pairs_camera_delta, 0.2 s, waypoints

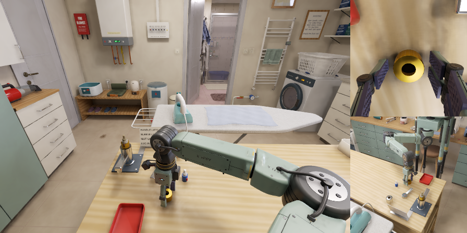R -31 288 598, 0 89 45, 26 -43 86, 62. Camera 546, 0 -89 -45

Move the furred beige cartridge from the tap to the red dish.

position x=-2 y=-19 z=-7 rotation rx=+0.0 ry=-0.1 rz=+0.2
